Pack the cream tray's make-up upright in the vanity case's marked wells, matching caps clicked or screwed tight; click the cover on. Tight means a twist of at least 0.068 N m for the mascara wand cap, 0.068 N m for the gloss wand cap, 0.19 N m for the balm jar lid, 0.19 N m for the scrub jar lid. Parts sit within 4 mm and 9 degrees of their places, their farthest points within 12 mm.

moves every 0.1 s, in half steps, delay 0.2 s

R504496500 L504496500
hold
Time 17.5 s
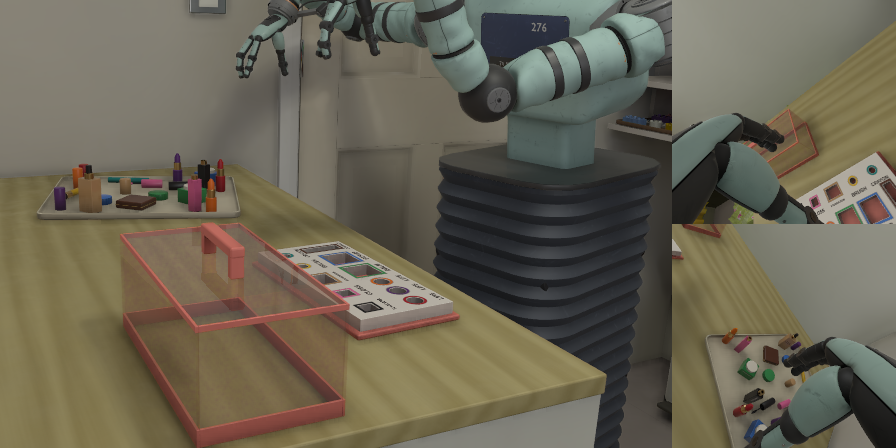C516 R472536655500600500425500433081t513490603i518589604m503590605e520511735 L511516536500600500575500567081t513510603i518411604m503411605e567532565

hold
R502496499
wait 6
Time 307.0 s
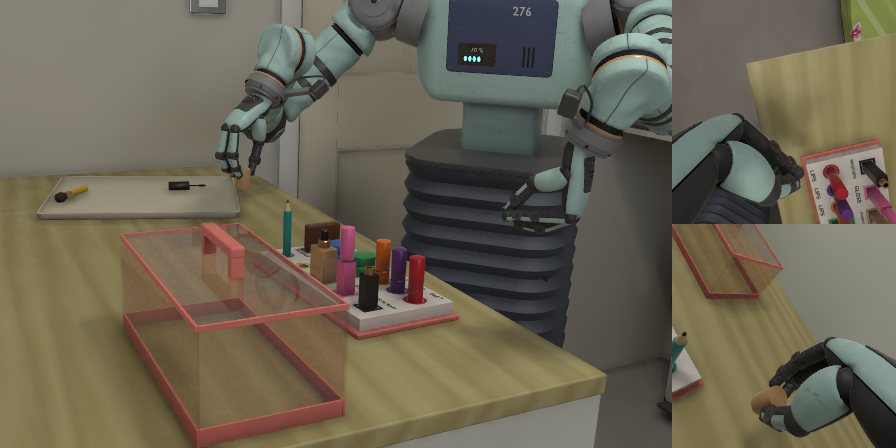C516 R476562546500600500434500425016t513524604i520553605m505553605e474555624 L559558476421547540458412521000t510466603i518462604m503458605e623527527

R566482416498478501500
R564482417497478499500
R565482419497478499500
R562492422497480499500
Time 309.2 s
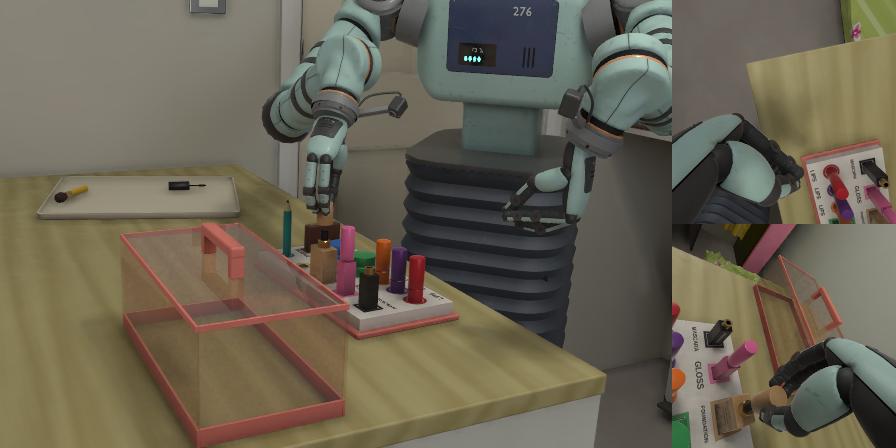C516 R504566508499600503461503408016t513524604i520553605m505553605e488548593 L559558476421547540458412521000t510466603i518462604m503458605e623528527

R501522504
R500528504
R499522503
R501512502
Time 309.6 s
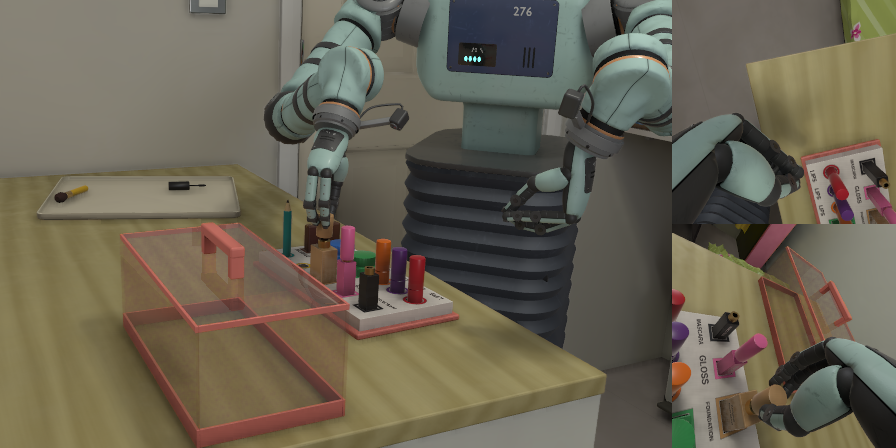C516 R504571508498600504461503408016t514525604i521554606m505553605e488549595 L559558476421547540458412521000t510466603i518461604m503458605e623528527

Rt499506498i499497499
hold
hold
hold
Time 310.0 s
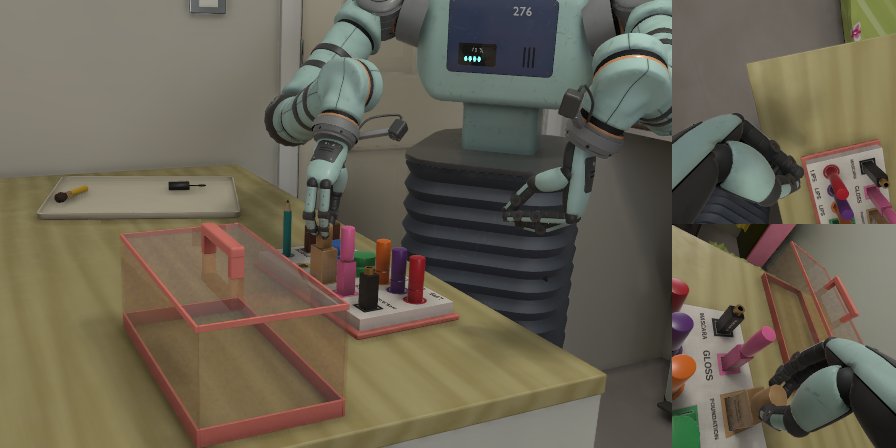C516 R504573508498600504461503408016t514525604i520554605m505553604e488550595 L559558476421547540458412521000t510466603i518461604m503458605e623527527

R501498502t501513496i499494498m499494498
R501500502t502521492i499490497m499490496
R501502502t502525490i498488496m499489495 Li500499500
R501504502t502526489i498488496m500488495
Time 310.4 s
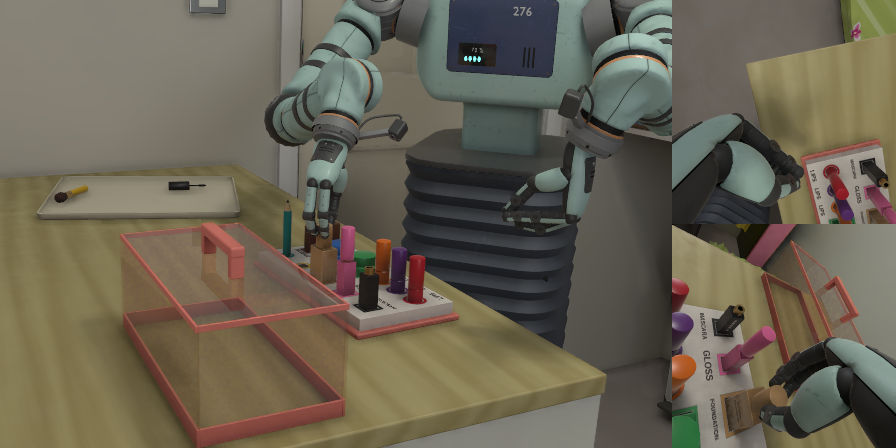C516 R504573508498600504461503408015t514525604i520553605m505552604e488550595 L559558476421547540458412521000t510466603i518461604m503458605e623527527

R501508502t503529487i498486495m500486493
R499514503t503531484i497484494m500485492
R499518503t503533483m499484492
R501522502
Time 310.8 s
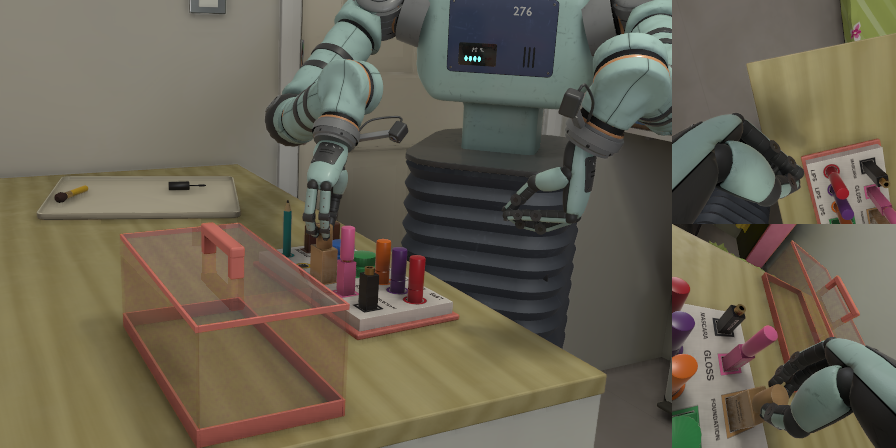C516 R504574508498600503461502408014t514526604i521552605m505552604e488550595 L559558476421547540458412521000t510466603i518462604m503458605e623527527

R499526503i497483493
hold
hold
R496522501504500499500
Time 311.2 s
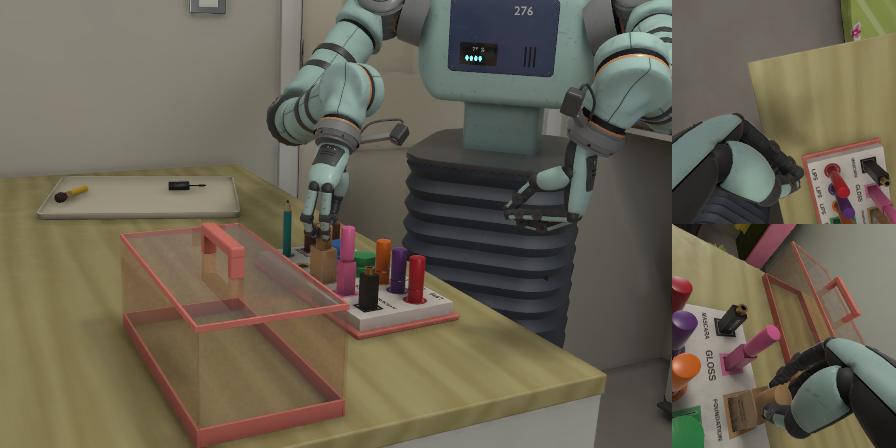C516 R504574508498600503461502408012t512527603i519552605m501552603e488550595 L560558477421547540458412521000t510466603i518462604m503458605e623527527

hold
hold
R497506503t504526488i498486495m503489495
R497490503t503520492i499490496m503492497
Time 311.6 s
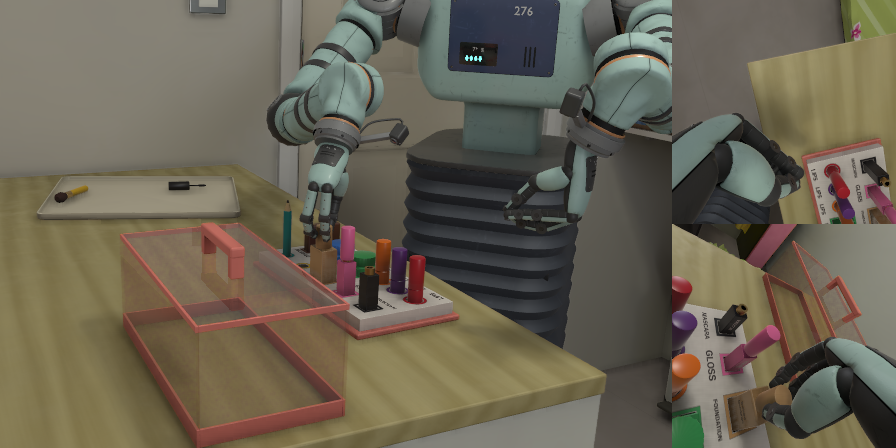C516 R504574508498600503462502408012t512527603i519552605m501551603e488550595 L559558477421547540458412521000t510466603i518462604m503458605e623527527

R496484501t502516495i499491498m503493498
R499482503t501513496i499492498m501494498
R502484506t501511497i499493498
Rt501510497i499494498m500495498
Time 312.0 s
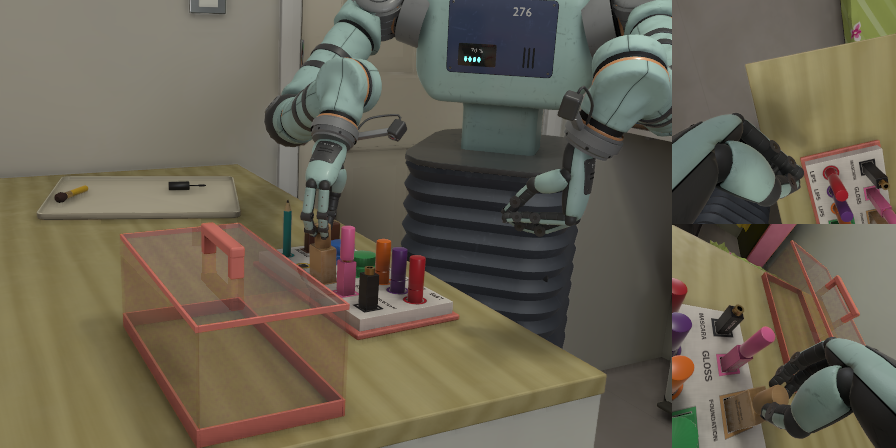C516 R504572508499600505461504408014t513526604i520553605m505553605e488550595 L559559476421547540458412520000t510466603i518462604m503458605e623527527

Rt501509497i499495498 Li501498500
R501496502t501509498
R501498502t500508498i499496499m500496499
R501506502
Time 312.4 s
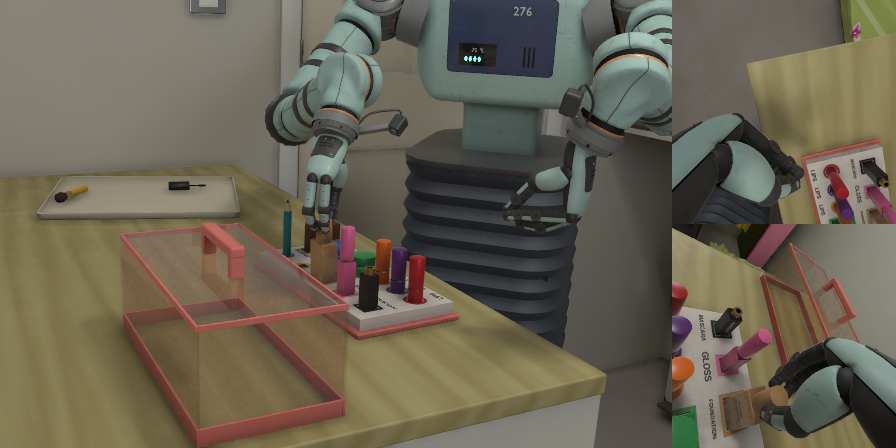C516 R504571508499600504461503408015t513525604i520553605m504553605e488549595 L559558476421547540458412521000t510466603i518462604m503458605e623527527

R501512502m500497499
hold
Rt501508498
Li500498500
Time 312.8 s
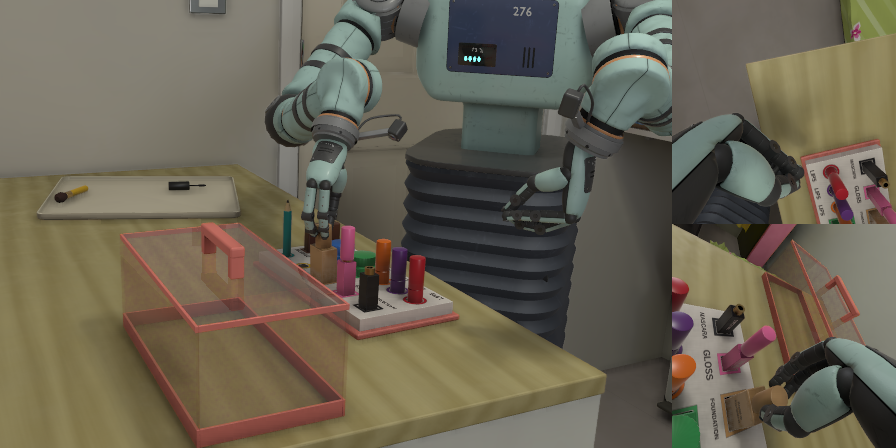C516 R504573508499600504461503408016t513525604i520553605m504553605e488550595 L559558476421547540458412521000t510466603i519462604m503458605e623528527

Rt501507498
R501498502t500506499i500497499
Rt500502500i500499500m500499500
R501496502t500499500i500501500m500501500
Rt500499500i500502500m500502500
R501496502t500498500i500502500m500502500
R501494502t500498500i500503500m500503500
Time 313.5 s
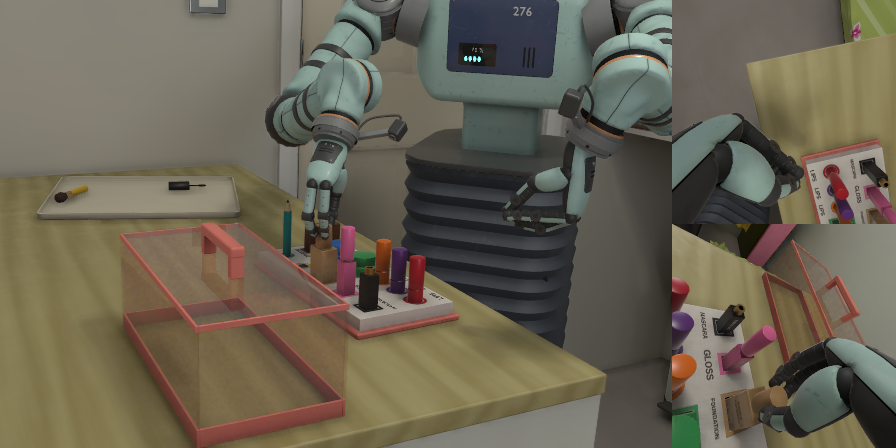C516 R504573508499600504461504408018t513523604i520554605m504554605e488550595 L559558476421547540458412521000t510466603i518462604m503458605e623527527

Rt500496500i500505500m500505500
R501494502t500496500m500505500
R501492502m501504500
R501488504
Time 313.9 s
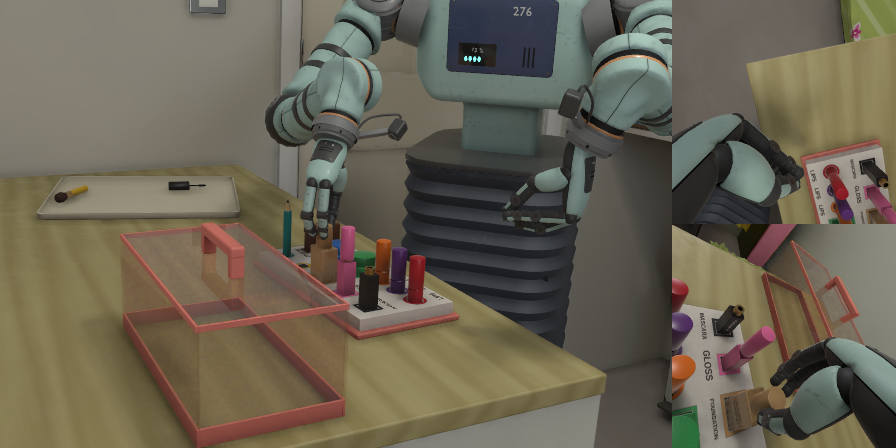C516 R504573508499600504461504408026t513520604i521559605m504558605e488550595 L559558476421547540458412521000t510466603i518462604m503458605e623528527

R501484504
R501480502
R501478502
R501486502
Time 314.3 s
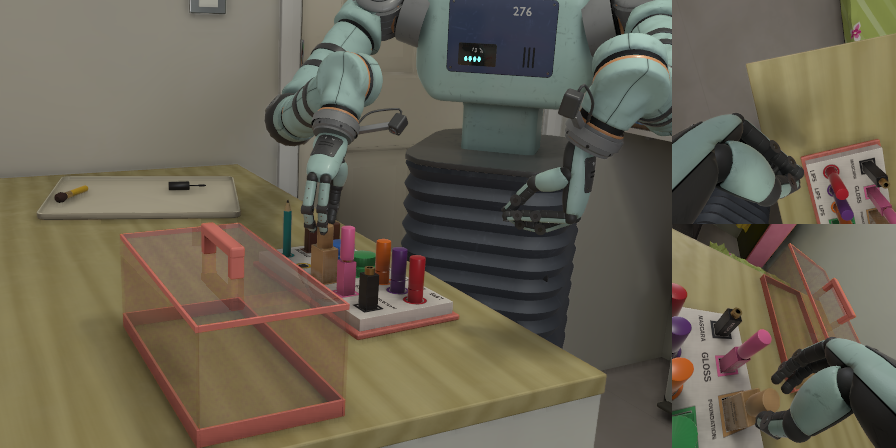C516 R504570508499600504461503408029t513518604i521560605m505560605e488549594 L559558476421547540458412521000t510466603i518462604m503458605e623528527

R501494502
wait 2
Rt499499500i499502500m500499500
Rt499493501i498509501m499493497
Rt499483501i496519501m499482482
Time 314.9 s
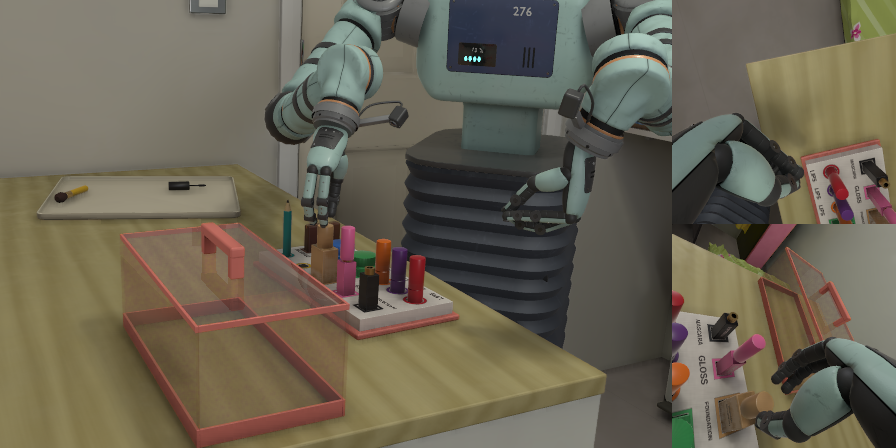C516 R504568508499600504461504408030t513518604i520560605m505560605e488549594 L559558476421547540458412521000t510466603i518462604m503458605e623528527

Rt500476499i495524499m500477466
Rt501478498i495520497m500484466
Ri496511497m501494479
Rm501500489
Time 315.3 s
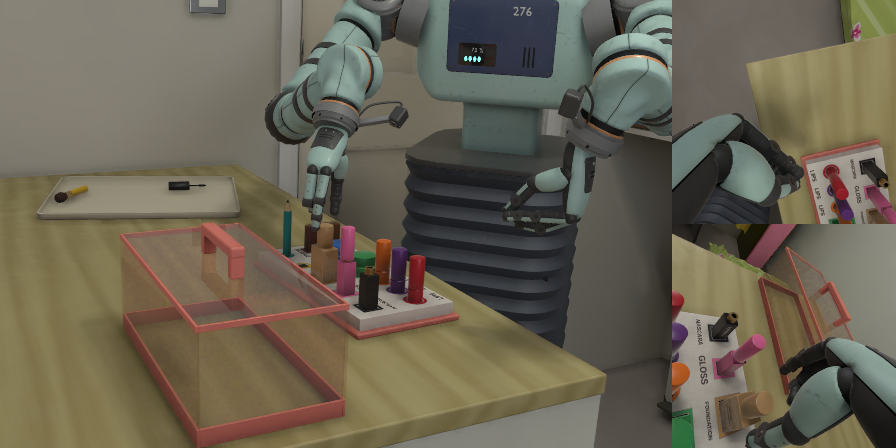C516 R504568508499600504461504408052t513496605i515585605m505537574e488549594 L559558476421547540458412521000t510466603i518462604m503458605e623528527

hold
Rt500499500
R500492504t500503501i500492502m500500499
R492474512501502502500t500508501i500486501
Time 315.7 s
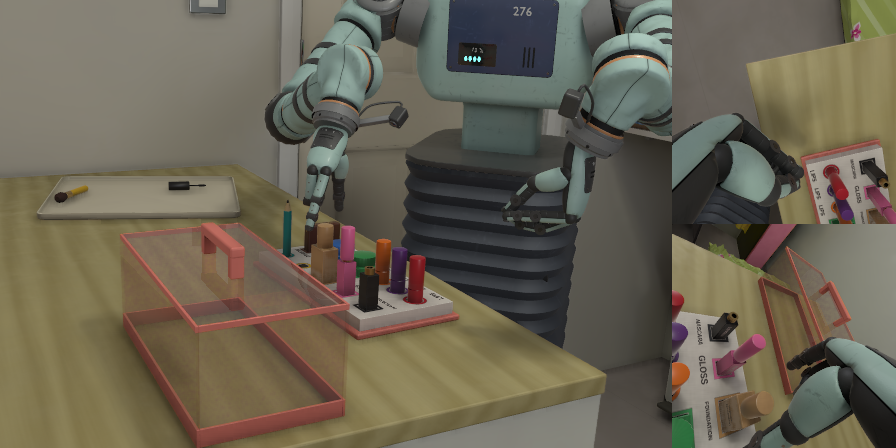C516 R504568508499600504461504408061t513490603i513589604m505537563e488549594 L559558476421547540458412521000t510466603i518461604m503458605e623528527

R479460523501506502500t500512501i500484501
R457468545503514503500t500512500i500488500
R437486563506522504500t500511500i500488500
R427498571506524504500t500511500i500495500
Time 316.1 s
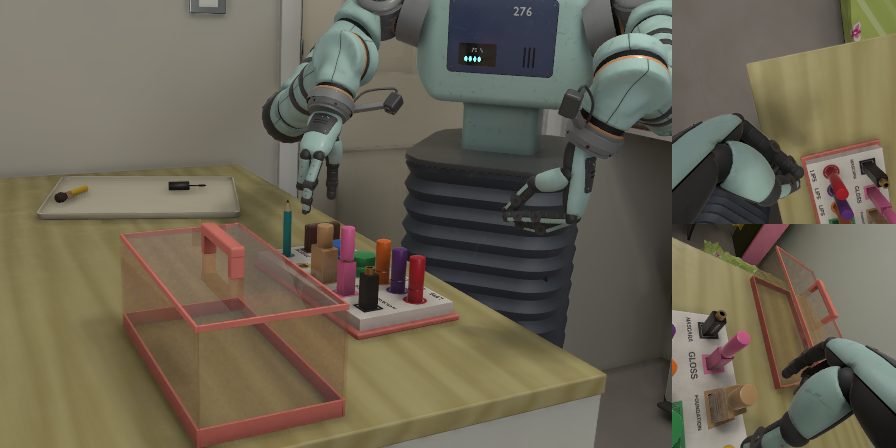C516 R499563513497600506456504410041t513501605i513572605m505537563e486549596 L559558476421547540458412521000t510466603i518461604m503458605e623528527

R424506575506524504500t500511500i500495500e467510554
R424508575507524506500t500502500m500500499
R425508572507526506500t500501500i500496500m500500498
R426510574507526506500t500502500i500498500m499500500 Li500499500
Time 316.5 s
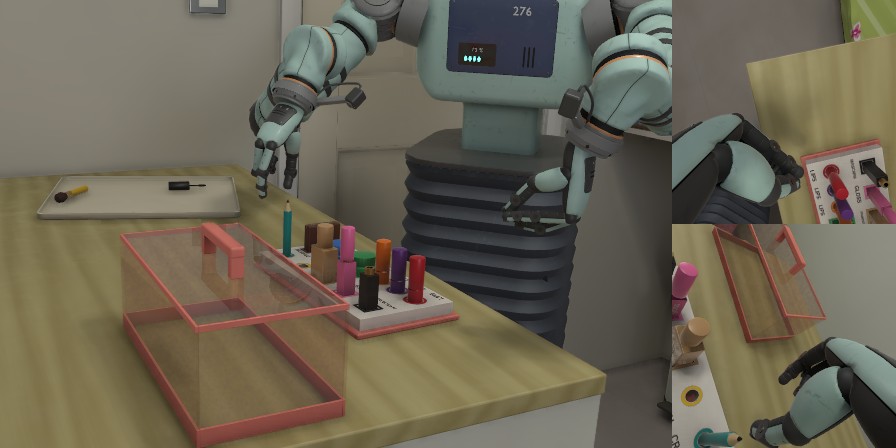C516 R482564529496599510441505420026t513512605i513565605m505537563e479551608 L559558476421547540458412521000t510466603i518461604m503458605e623527527

R426510574507524506500t500502500i500498500m499500500
R426508574507524506500t500504500i500497500m500500499
R426508574507524506500t500501500i500499500m500500501
R426508574509524505500t499502500i499501500
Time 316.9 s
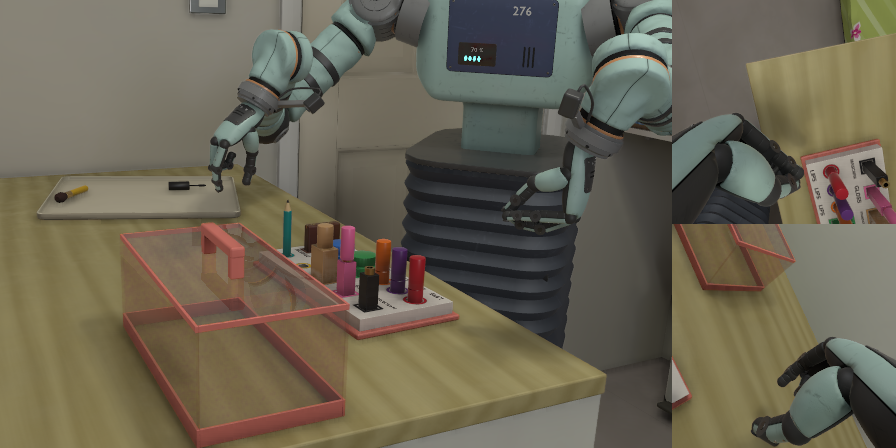C516 R465566545494599515427506432024t513513605i513562605m505537562e474553621 L559558476421547540458412521000t510466603i518462604m503458605e623527527

R427508571507526506500m500500501
R427508571507526506500i500501500e479488551
R425508572507524506500
R427508571507524506500
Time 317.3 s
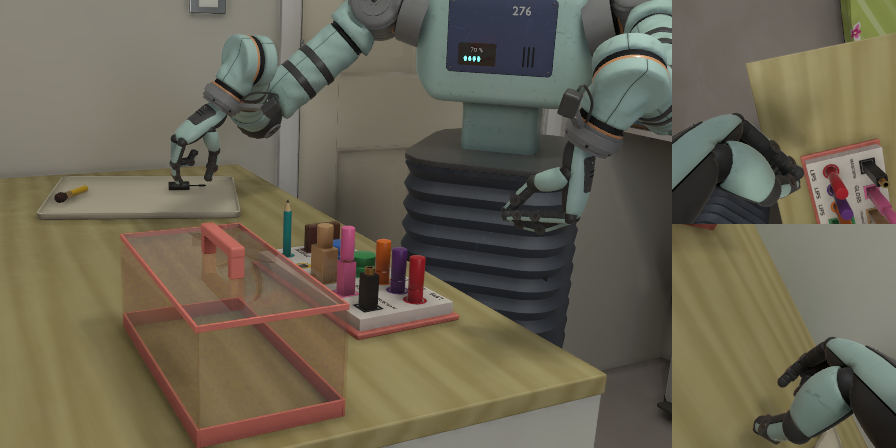C516 R448569561494598521415506448022t513515605i513563605m505536562e470552633 L559558476421547540458412521000t510466603i518462604m503458605e623527527

R428508573507524506500
R428508573506524504500
R427506571507524506500
R429506571507524506500
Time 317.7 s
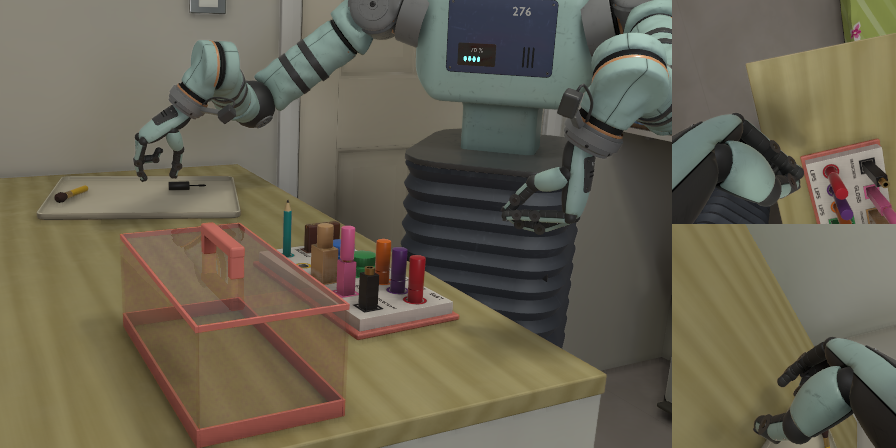C516 R431572576495596526407505465022t512515605i513563605m505536562e467549644 L559558476421547540458412521000t510466603i518462604m503458605e623527527

R430508573505524507500
R428508573505524507500
R427506571507524506500
R427506571507524506500e487474516
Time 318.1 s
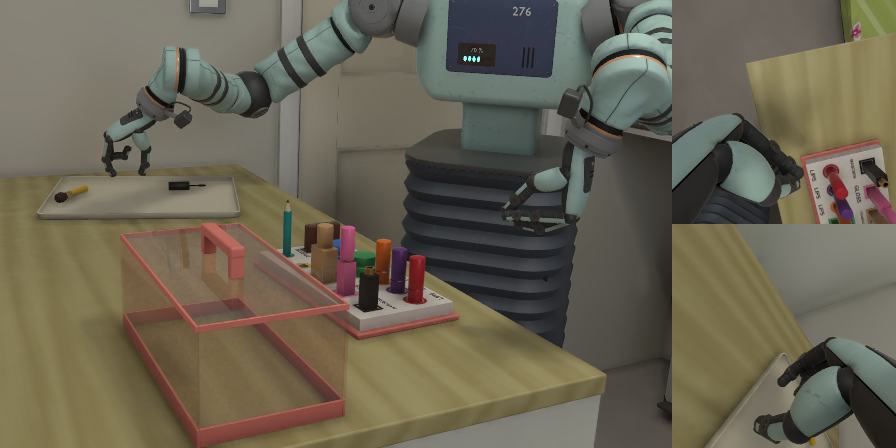C516 R414574592497595531402502483022t512515605i513563605m505536562e465545652 L559558476421547540458412521000t510466603i518462604m503458605e623527527

R427508571507522506500e486472514
R427508571507522506500e487476505
R429506571505524507500e486478497
R431506570505524507500 Li501498500
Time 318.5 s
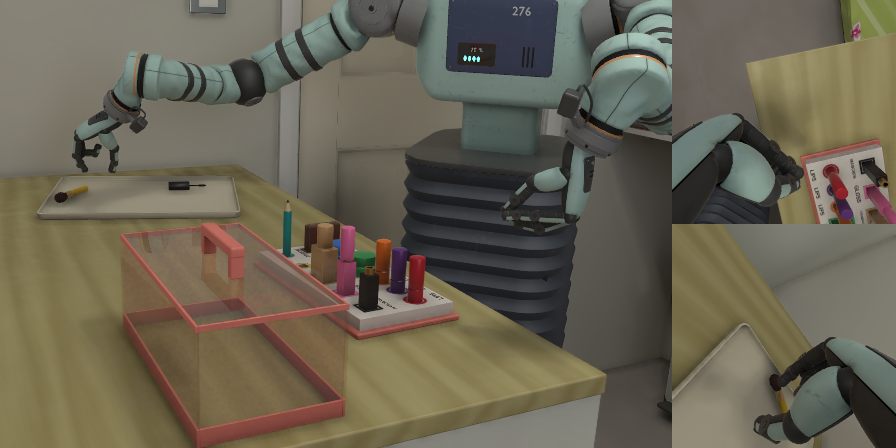C516 R397577608500593536400499501022t512515605i513563605m505536562e462539655 L559558476421547540458412521000t510466603i518462604m503458605e623527527

R435508564505522507500
R451512549504516505500
R468514534503510503500
R487508516
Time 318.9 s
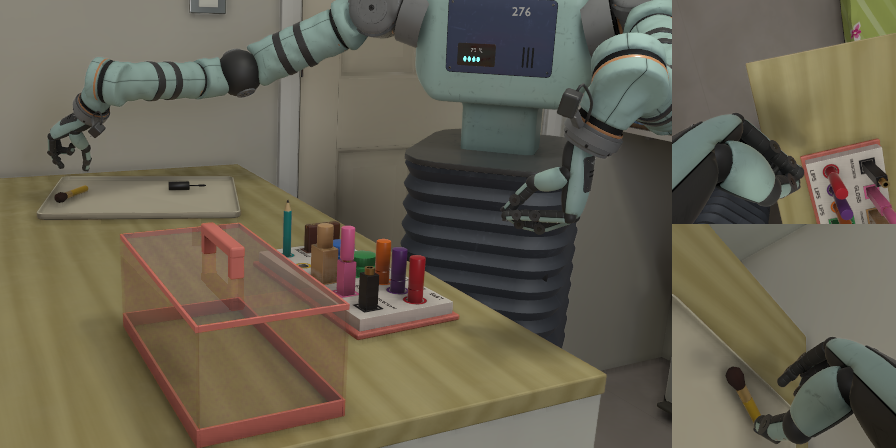C516 R382579622503592538402496517022t512515605i513563605m505536562e459535652 L559558476421547540458412521000t510466603i519462604m503458605e623527527

hold
R504496500501500502500 Li500498500
hold
R503500501t500504500i500497500
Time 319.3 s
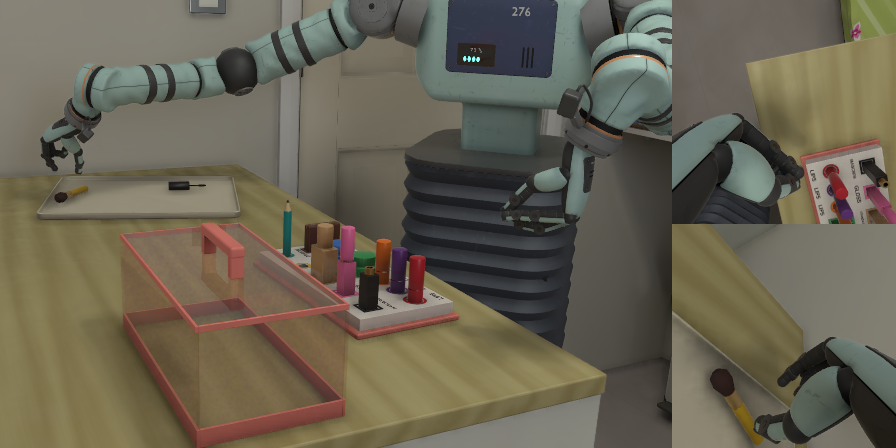C516 R380581624503592539402495519022t512515605i513563605m505536562e459535651 L559558476421547540458412521000t510466603i519462604m503458605e623527527

R504516505t500506500i500495500
R507532508
R507542512t500505500i499495500
R505542513t500504499i500496499m500500499
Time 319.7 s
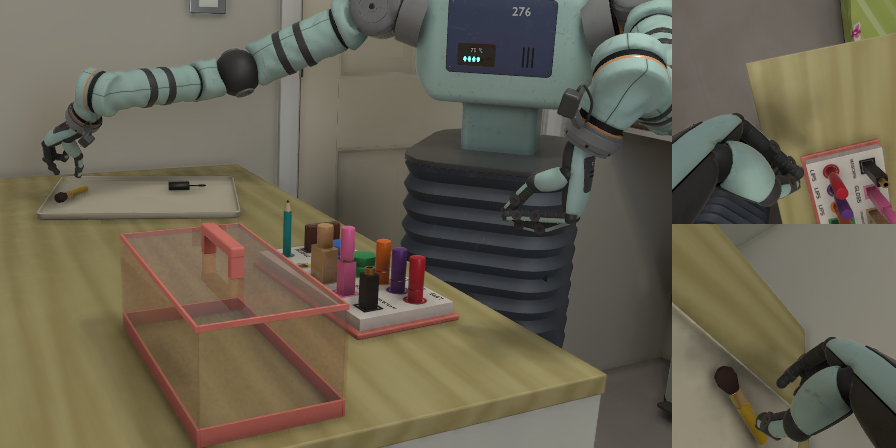C516 R380585625503592539402495519016t513520605i513559605m505536562e459536651 L559558476421547540458412521000t510466603i518462604m503458605e623527527

R506532509499500503500t500502500i500498500m501500500
R504518505t500503499i500497499
R503506503500500500500m500500498
R503498501t500499500i500500501m499500500
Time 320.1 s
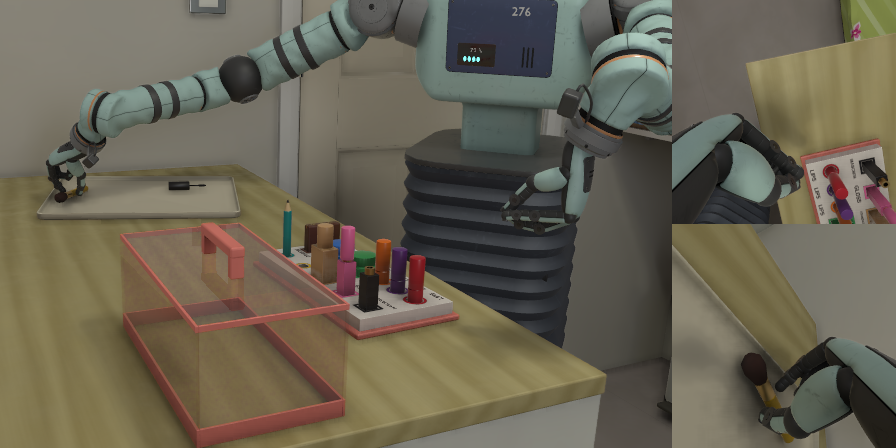C516 R381593626502592539402494519011t512523604i513556605m506536562e461539651 L559558476421547540458412521000t510466603i518462604m503458605e623527527

Ri500501501
Rt501498501
Rt501501501i500496500m500500501
R503498501501502502500t501504501i500494500
R503498503499504503500t500505500i500494500
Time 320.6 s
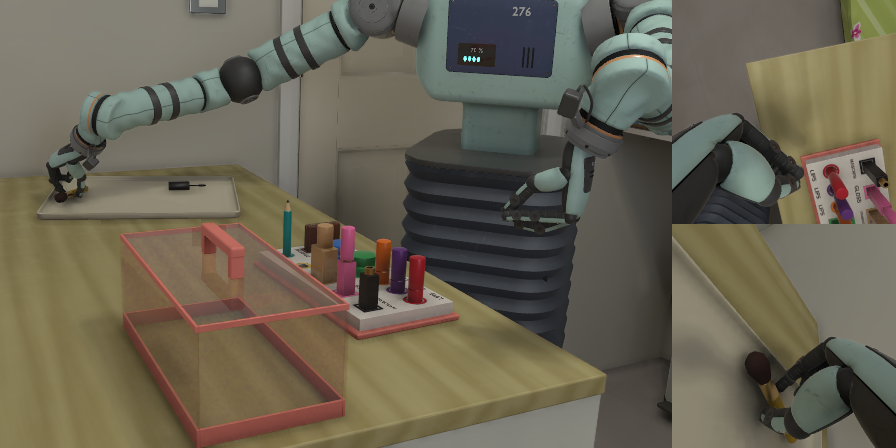C516 R381593626503592539402494519010t512524604i513555606m505536562e461539651 L559558476421547540458412521000t510466603i518462604m503458605e623527527

R503498503500502500500t501506500i501493500
R501498502500498500500t501507500i501493500
R501498502500496500500t501503499i500496499
Rt502504498i501495497m500500498
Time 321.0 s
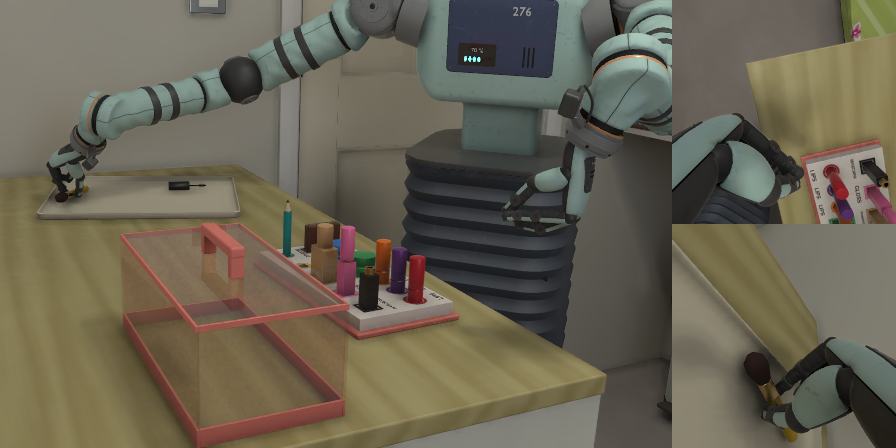C516 R381593626502592539402494520003t511527605i513550607m505536562e461539650 L559558476421547540458412521000t510466603i518462604m503458605e623527527

R503498501500500500500
R503498501m500500497
R504492500i500497499
R507470497497498499500
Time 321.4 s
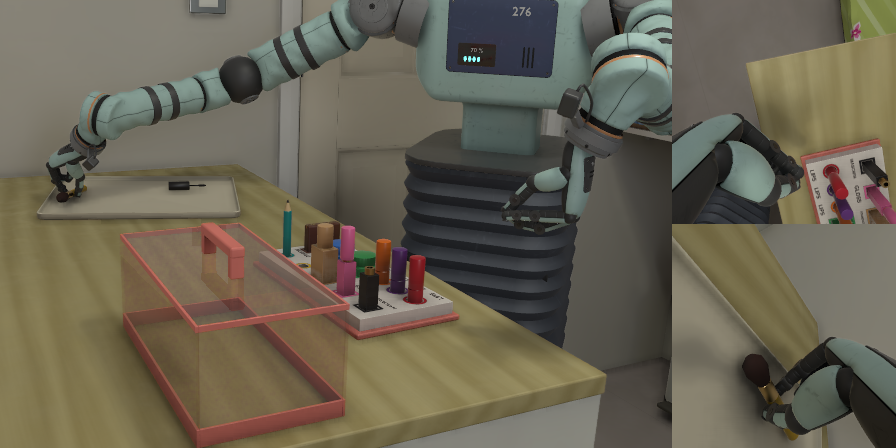C516 R381593626503592539402494519003t511527604i514549605m505536560e461539650 L559558476421547540458412521000t510466603i518462604m503458605e623527527

R515450490494494496500
R538452470489486489500
R556464452483480483500e505496528
R564474445479478480500
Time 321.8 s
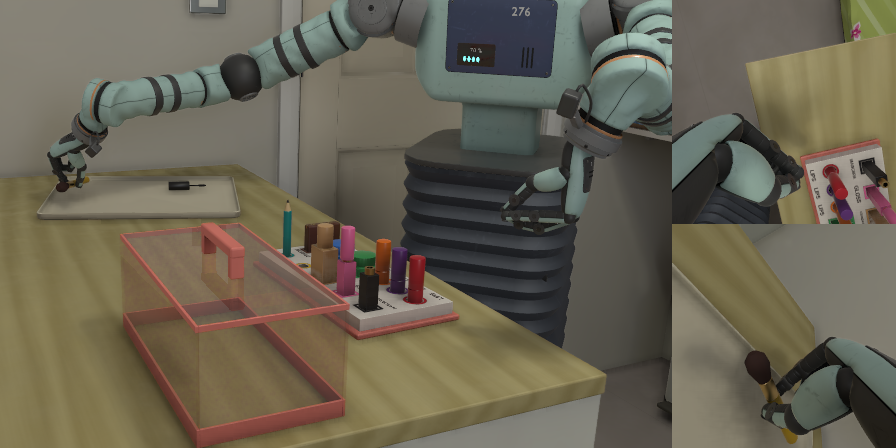C516 R385586623504593535401499514003t513527604i513549605m505536559e461538656 L559558476421547540458412521000t510466603i518462604m503458605e623527527

R565476442479476480500
R565476442481474479500
R565476442480474478500 Lt501498500
R565478442479476478500
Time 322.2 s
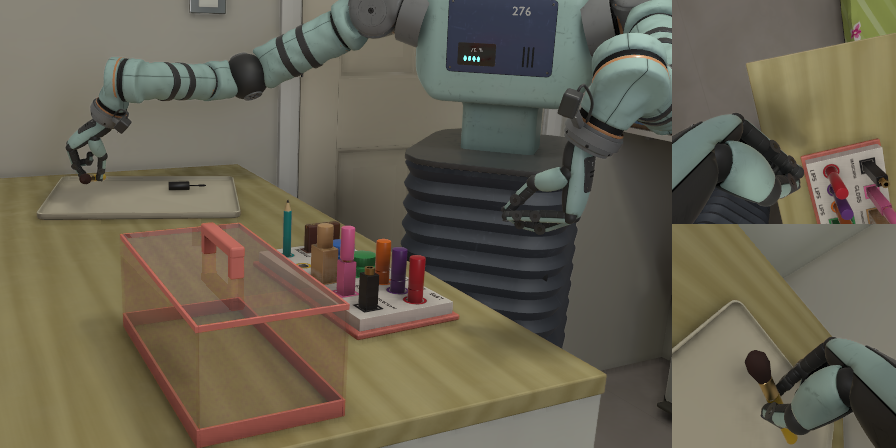C516 R399581610513596523401514495003t513527604i513549605m505536559e463539661 L559558476421547540458412521000t510466603i518461604m503458605e623527527

R565478442479476478500
R564476443479476478500
R565476440479476478500
R565476440479474478500
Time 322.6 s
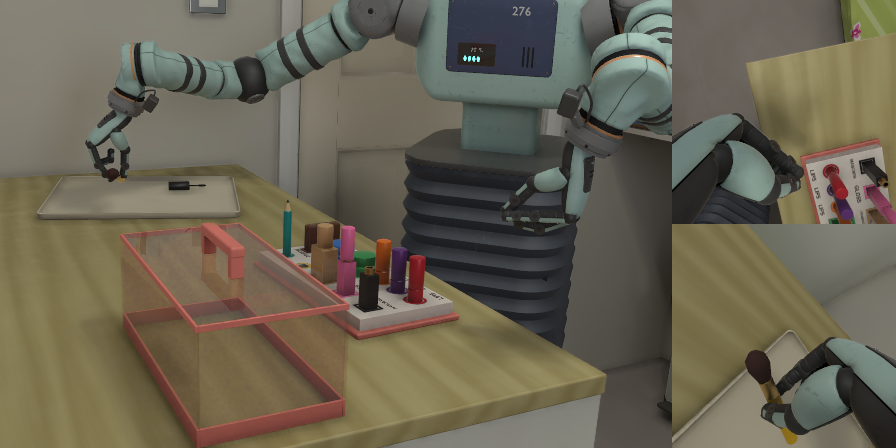C516 R413577597525596512407527474003t513527604i513549605m505536559e464540661 L559558476421547540458412521000t510466604i518461604m503458605e623527527

R565476440479474478500 Lt501497499
R565478440479476478500
R565478440479476478500t500504499m500500499 Li500499500
R565478442479474478500e503516469
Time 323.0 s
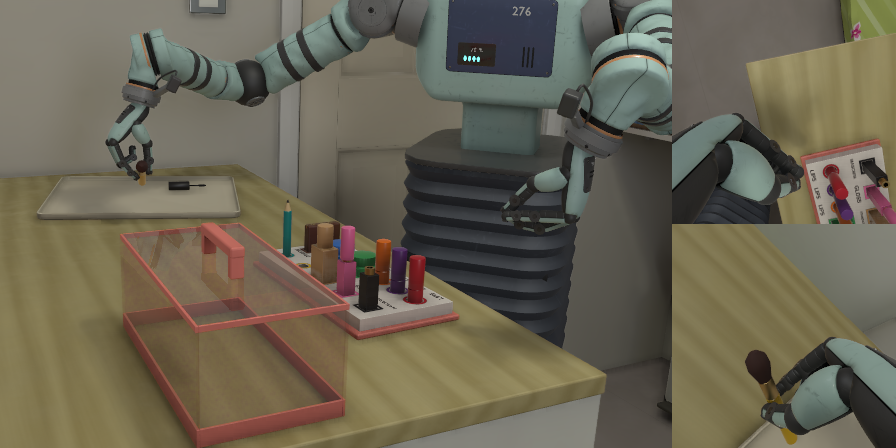C516 R428573584538592504419535452003t513527604i513549605m505536559e464542658 L559558476421547540458412521000t510466603i518461604m503458605e623527527

R565476440479476478500e505520464
R565478440479476478500
R563478441479474478500
R563478441479476478500
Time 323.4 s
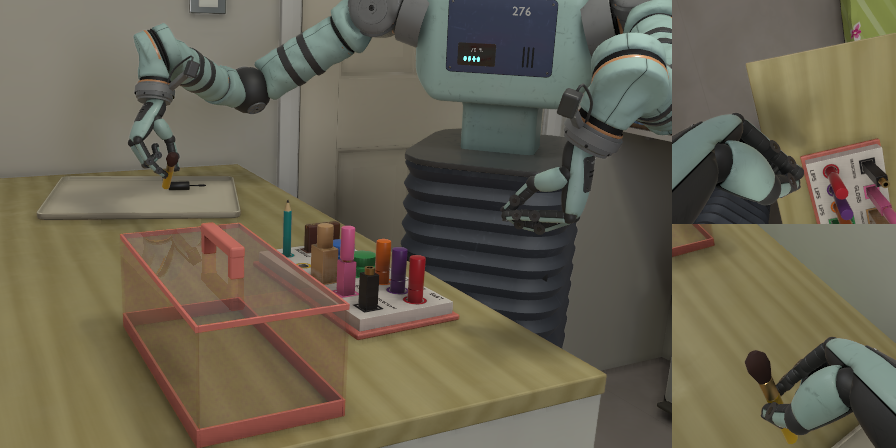C516 R442568571552585499436538433003t512527604i513549605m505537558e464545651 L559558476421547540458412521000t510466603i518462604m503458605e623527527

R565478440477476481500e511520451
R565478440477476481500e514522447
R565478440479476480500e513518446
R563478441479476480500e516518442
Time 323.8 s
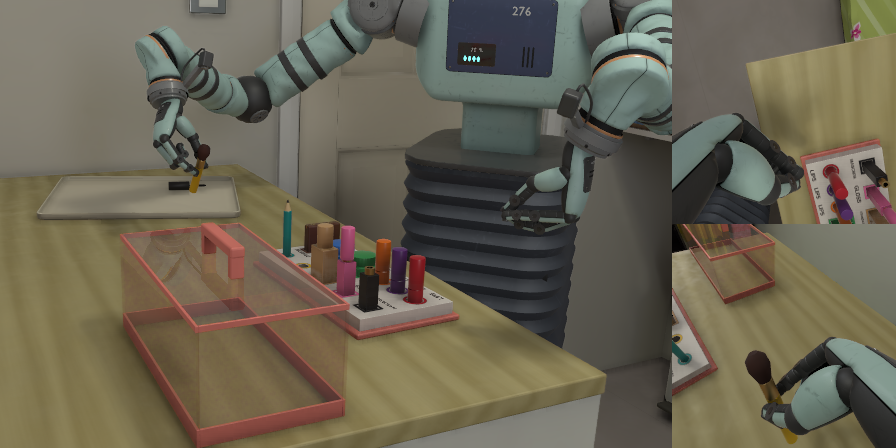C516 R456564558565576497456534417003t512527604i513549605m505537558e467549642 L559558476421547540458412521000t510466603i518462604m503458605e623527527

R563478441479476480500e519516439
R565480440479476480500e521514438 Lt501498499
R565478440479476480500e522512436
R564478443479476480500e525510432
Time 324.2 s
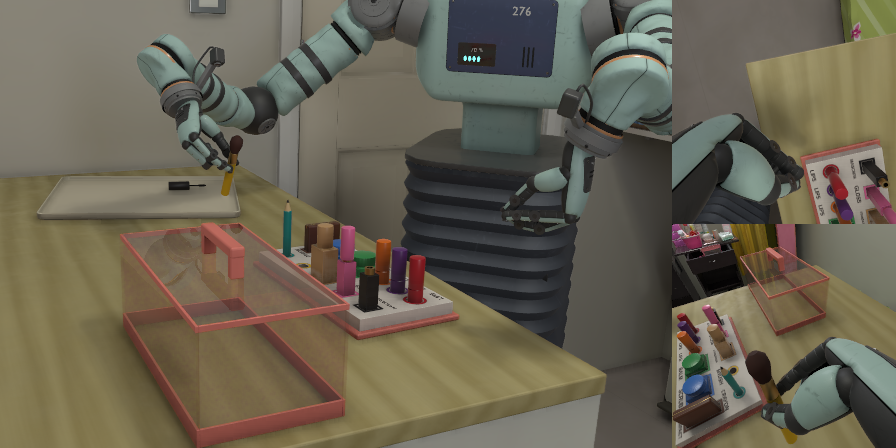C516 R471560544576565500478526406003t512527604i513549605m505537558e470552629 L559558476421547540458412521000t510466603i518462604m503458605e623527527

R564480443479476480500e529506431
R565480440479476480500e532500429
R565486440479476480500t499504499i501496499e536498428
R559512447482478481500e542502432
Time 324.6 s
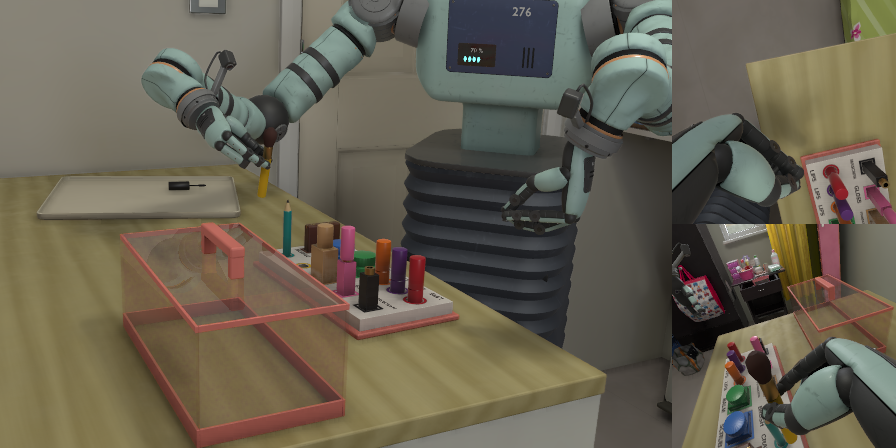C516 R485555531585552507500513401003t512527604i513549605m505537558e477553615 L559558476421547540458412521000t510466603i518462604m503458605e623527527

R549540455485482484500e544504442
R532562472490490491500e537504462
R515576490495496498500
R506570500
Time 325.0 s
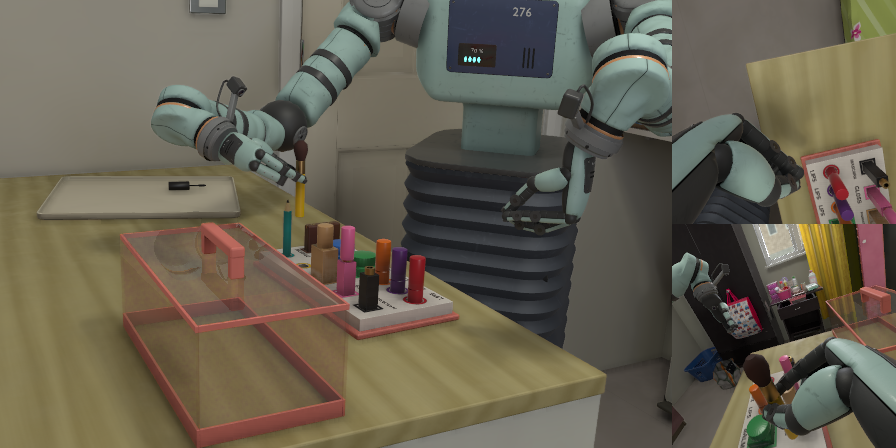C516 R495563521589543514515501401003t511527604i514549605m505536558e486554603 L559558476421547540458412521000t510466603i518462604m503458605e623528527

R501554502
R499526503
hold
hold
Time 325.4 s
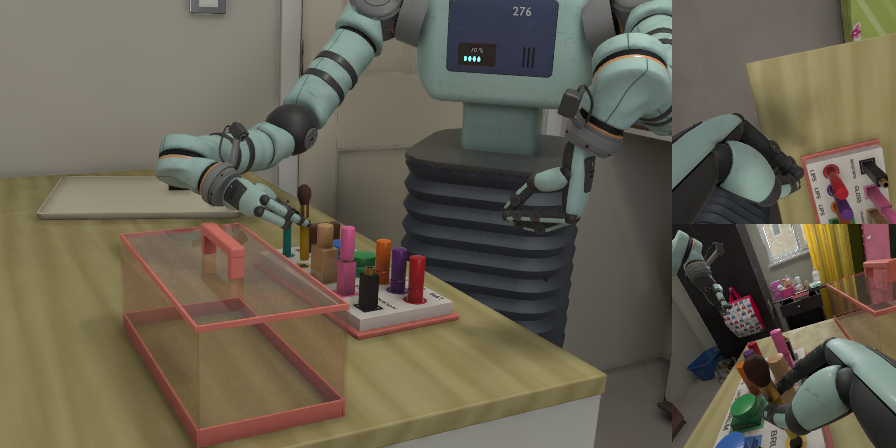C516 R496576521589543514515500401003t511527604i514549605m505536558e488555601 L559558476421547540458412521000t510466603i518462604m503458605e623528527

Rt502504499
Li500498500
hold
R503496501504500500500
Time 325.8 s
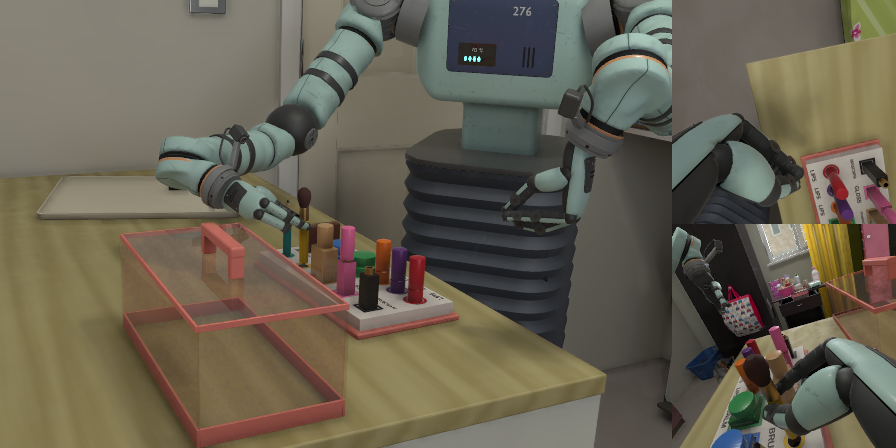C516 R496576521589543514515500401003t512527604i514549605m505536558e488555602 L559558476421547540458412521000t510466603i518462604m503458605e623527527

R503494501509500501500 Li501498500
R503494501510500503500
R503496501508500503500
R503498501505500502500
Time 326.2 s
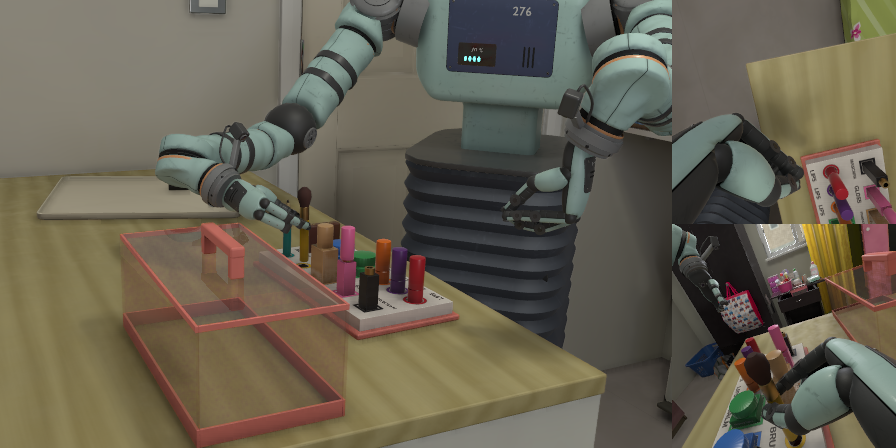C516 R496575521589543516515505401003t512527604i514549605m505536558e488554601 L559558476421547540458412521000t510466603i518462604m503458605e623527527

hold
R501498502
R501500502
hold
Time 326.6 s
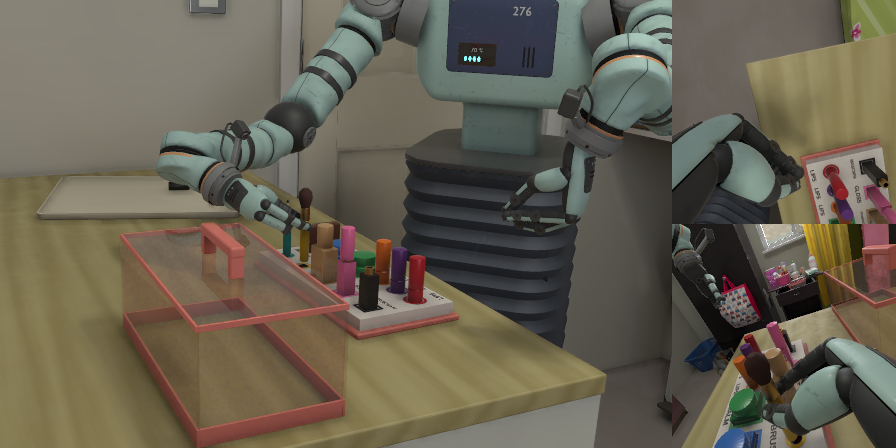C516 R496576521588544517515508401003t512527604i514549605m505536558e487554601 L559558476421547540458412521000t510466603i518462604m503458605e623527527

hold
R501498504 Li500498500
hold
hold
R503496501
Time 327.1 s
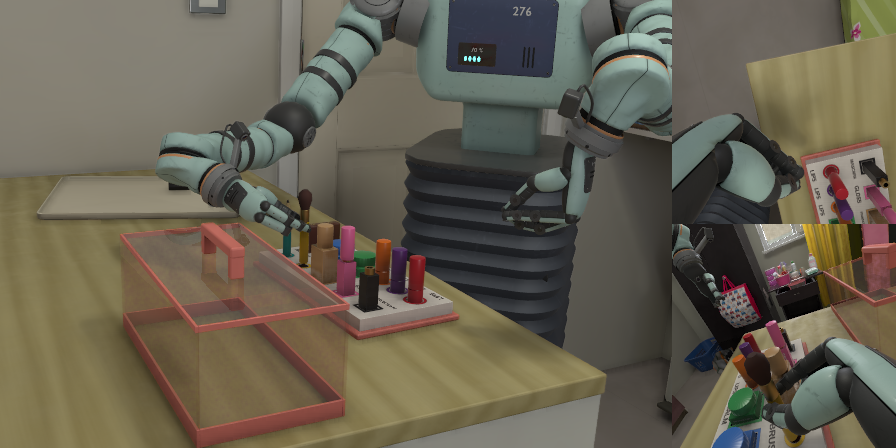C516 R496576521588544517515508401003t512527604i514549605m505536558e487554601 L559558476421547540458412521000t510466603i518462604m503458605e623527527

R503496501497500499500
R503496501493500498500
R501498502493500498500
R501500502494500500500
R503504503
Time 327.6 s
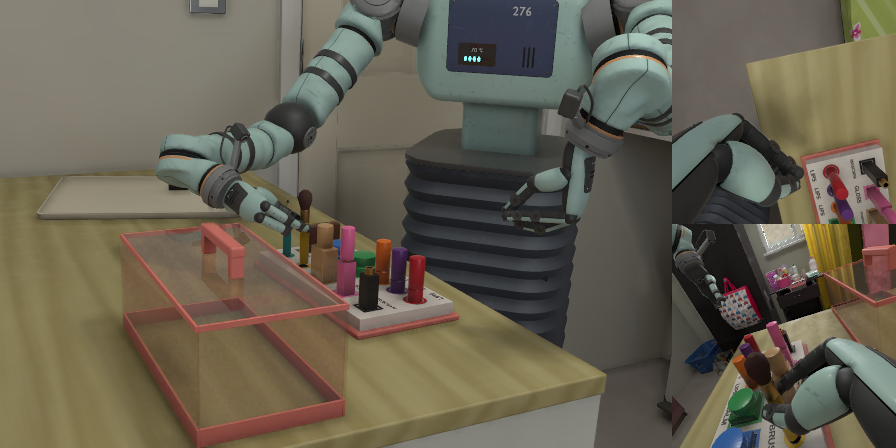C516 R496576521589544516515505401003t512527604i514549605m505536558e488554601 L559558476421547540458412521000t510466603i518462604m503458605e623527527

R503510503
hold
hold
hold
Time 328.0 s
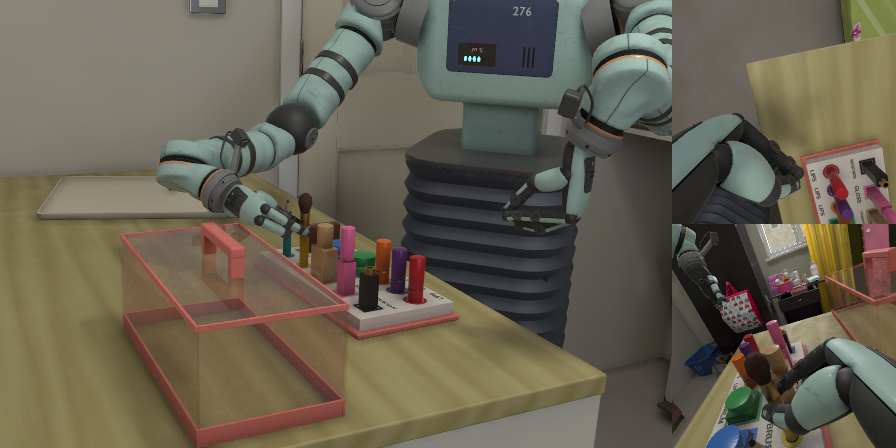C516 R496578521589544515515503401003t512527604i514549605m505536558e488554601 L559558476421547540458412521000t510466603i518462604m503458605e623527527

hold
R501500502
R501504502
R503508503
R503512503
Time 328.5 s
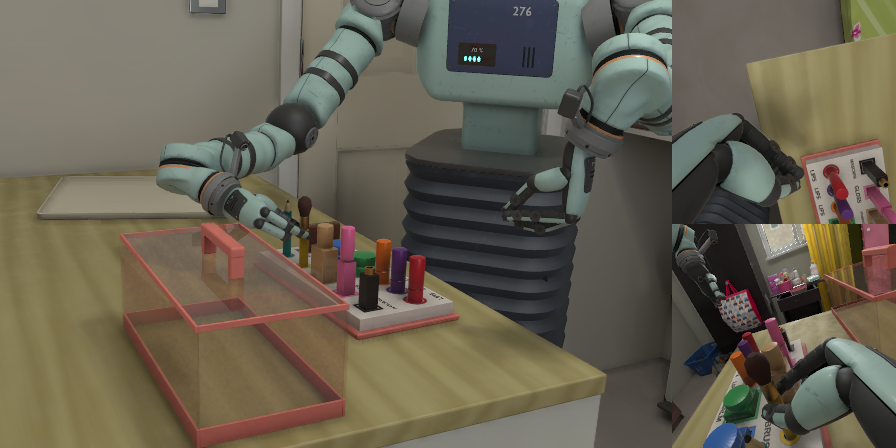C516 R496579521589544515515503401003t512527604i514549605m505536558e488554600 L559558476421547540458412521000t510466603i518462604m503458605e623527527

R501508502
R501500502
hold
hold
